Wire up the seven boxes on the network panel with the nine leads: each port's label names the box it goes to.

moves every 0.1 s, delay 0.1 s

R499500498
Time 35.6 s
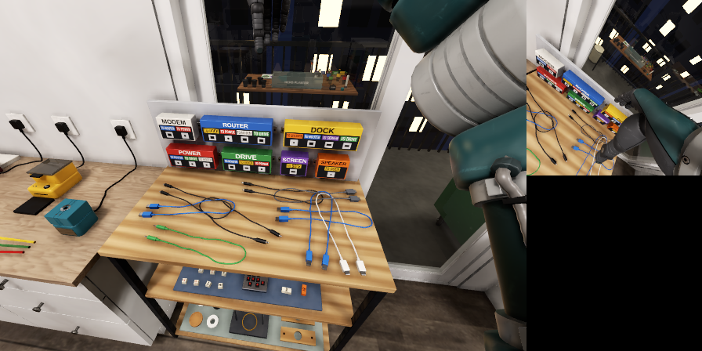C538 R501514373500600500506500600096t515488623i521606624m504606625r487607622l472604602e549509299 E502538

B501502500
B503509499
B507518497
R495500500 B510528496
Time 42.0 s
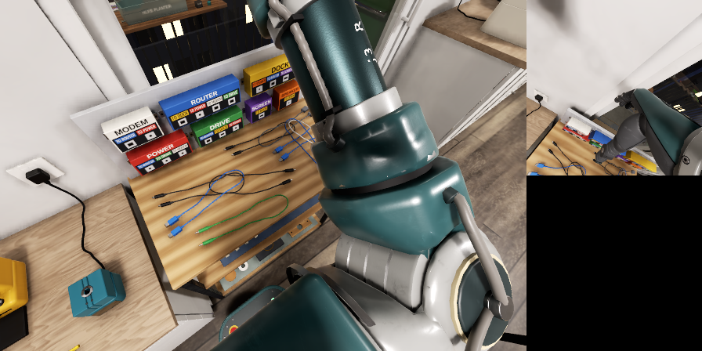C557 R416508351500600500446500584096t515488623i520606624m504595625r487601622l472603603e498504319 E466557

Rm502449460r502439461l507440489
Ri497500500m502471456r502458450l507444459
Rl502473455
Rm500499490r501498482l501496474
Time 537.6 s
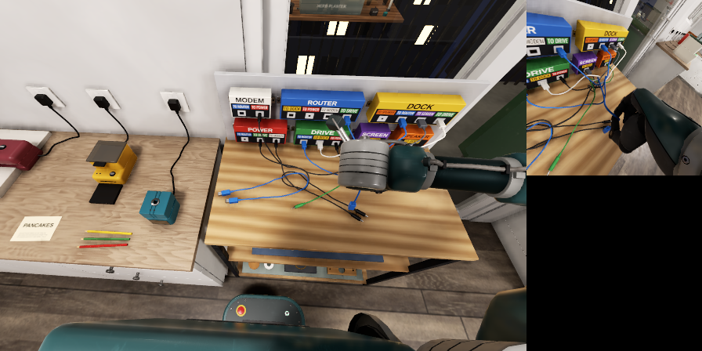C557 R558617320493598517593500536000t516542607i519551608m507545563r490543556l478542551e613556275 E503557

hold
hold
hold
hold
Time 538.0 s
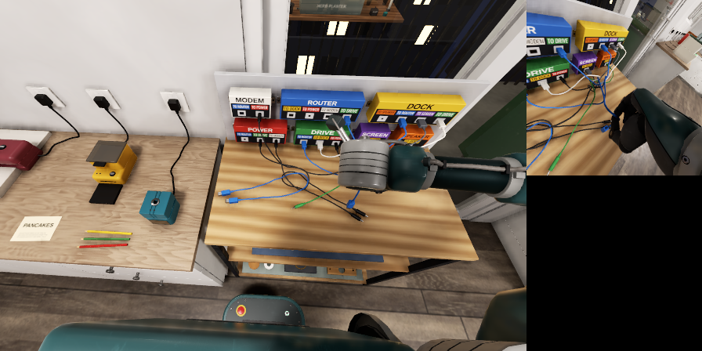C557 R558617320493598517593500536000t516542607i519551608m507545563r490543556l478542551e613556275 E503557

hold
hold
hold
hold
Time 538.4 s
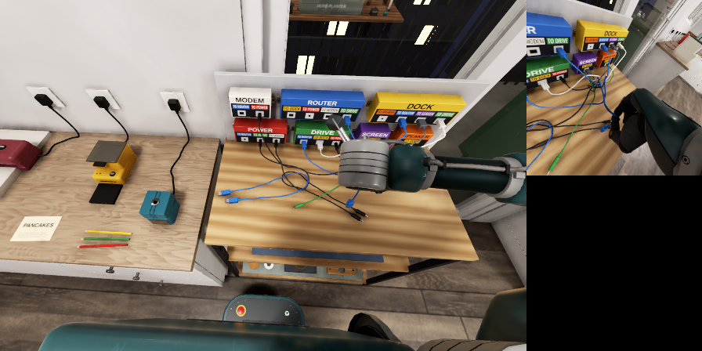C557 R558617320493598517593500536000t516542607i519551608m507545563r490543556l478542551e613556275 E503557

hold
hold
R507498496
R517497493
R525496490500498500500
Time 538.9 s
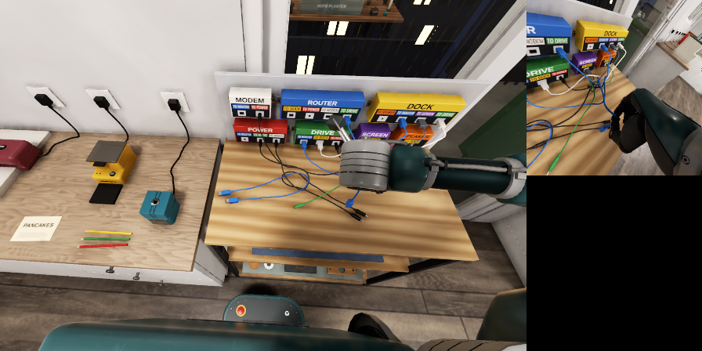C557 R560616320493598517593500536000t516542607i519551608m507545563r490543556l478542551e614556273 E503557

R529496490500497499500
R530497490501497499500
R530497491501497500500
R530498491500498500500
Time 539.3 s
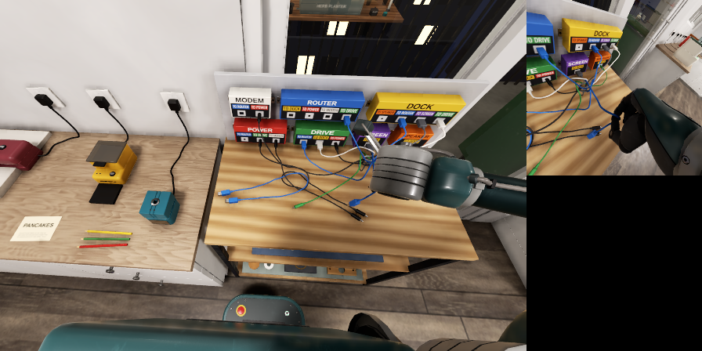C557 R572615316493598517592500539000t516542607i519551608m507545563r490543556l478542551e621555256 E503557

R531499492500498500500
R531501492500497500500
R531502492500497500500
R531504493500497500500
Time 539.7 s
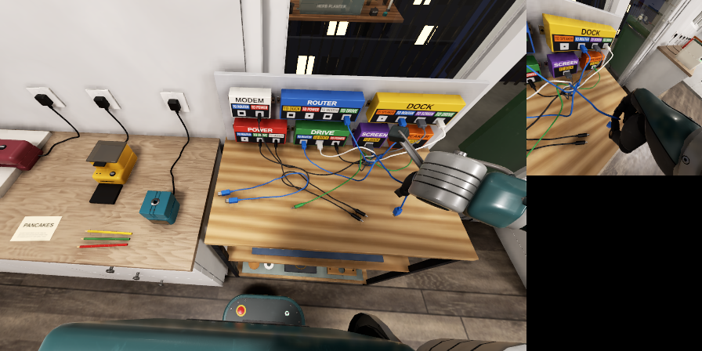C557 R587615312492598516590500543000t516542607i519551608m507545563r490543556l478542551e624554231 E503557

R530506493e497500462
R529510493500498499500e495501467
R527513494501497499500e495500473
R523518496501497500500e496499480
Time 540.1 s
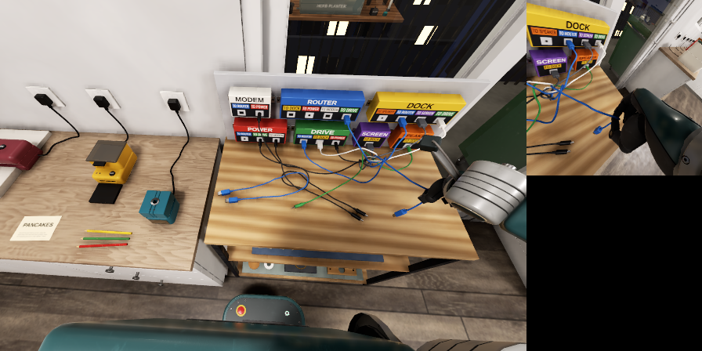C557 R599618309492599515589500546000t516542607i519551608m507545563r490543556l478542551e623553221 E503557

R518521496500498500500e497500489
R511519498500498500500
R505515499
R501511499
